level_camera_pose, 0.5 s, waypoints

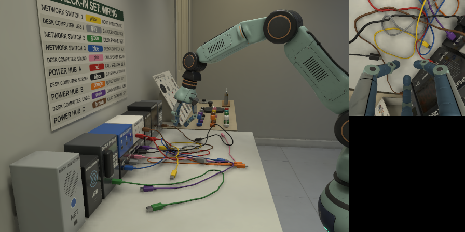R 19 282 1130, -24 97 4, -96 -24 16, 35, tips 0 -26 147, 22 13 146, -22 13 147. Base. Camera 381, 0 22 98, 100 1 0
R505571532476597504404476516035t500500500i500500500m500500500 B500500500

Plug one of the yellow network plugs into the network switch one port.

R504572531479596519424471558080t500478500i520512500m480512500
